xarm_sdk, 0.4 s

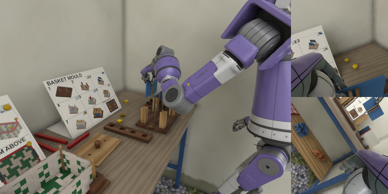R 96 -201 769, 31 -18 -93, 80 58 15, 96, tips 15 -12 123, 21 106 124, 4 106 125, -13 107 122. L 539 166 1019, 14 -28 -95, -91 -41 -1, 2, tips 15 -37 124, 24 -53 125, 6 -54 125, -10 -42 56. Base. Camera -193 823 1303, 71 -61 -36, -64 -77 4
right.set_servo_cartesian([96.0, -201.0, 768.9, 170.6, 19.0, 122.7])
right.set_gripper_position(850)
right.move_thumb(15.0, -12.1, 123.1)
right.move_index(21.1, 105.7, 124.2)
right.move_middle(4.0, 106.4, 125.3)
right.move_ring(-12.5, 106.7, 121.6)
left.set_servo_cartesian([539.4, 165.6, 1018.9, -179.6, -18.3, -65.7])
left.set_gripper_position(16)
left.move_thumb(14.9, -36.9, 123.6)
left.move_index(23.6, -53.1, 125.4)
left.move_middle(6.4, -54.1, 124.6)
left.move_ring(-10.0, -42.1, 55.8)
base.move(0.0, 0.0, 0.0)

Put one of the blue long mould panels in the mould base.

right.set_servo_cartesian([96.1, -201.1, 768.9, 170.6, 19.0, 122.7])
right.move_thumb(14.9, -12.0, 123.1)
right.move_index(21.1, 105.6, 124.3)
right.move_ring(-12.6, 106.7, 121.6)
left.set_servo_cartesian([490.9, 210.6, 1005.6, -180.1, -18.1, -65.6])
left.set_gripper_position(0)
left.move_thumb(16.1, -47.1, 120.1)
left.move_index(22.2, -47.3, 123.3)
left.move_middle(5.7, -50.7, 122.7)
left.move_ring(-9.9, -42.2, 55.7)
base.move(-0.1, 0.2, 0.0)
